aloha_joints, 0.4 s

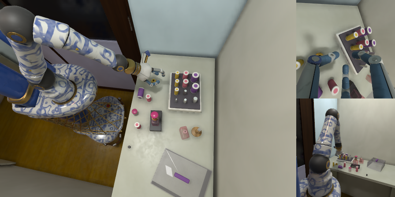R joints -1 25 5 119 -17 -7 79, 617 69 125, 66 13 -74, 45 -85 26, 38, tips 0 -27 147, 23 14 146, -23 13 146. Torso joints 525. Base. Camera 644 -327 831, -11 35 -93, 99 3 -10
[-0.025, 0.442, 0.082, 2.085, -0.296, -0.122, 1.381, 0.26, 0.000, -0.027, 0.147, 0.023, 0.014, 0.146, -0.023, 0.013, 0.146, 0.525, 0.000, 0.000, 0.000]

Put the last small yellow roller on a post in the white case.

[-0.247, 0.333, -0.055, 2.397, -0.155, -0.339, 1.218, 0.27, 0.000, -0.028, 0.147, 0.024, 0.014, 0.147, -0.023, 0.014, 0.146, 0.525, 0.000, 0.000, 0.000]
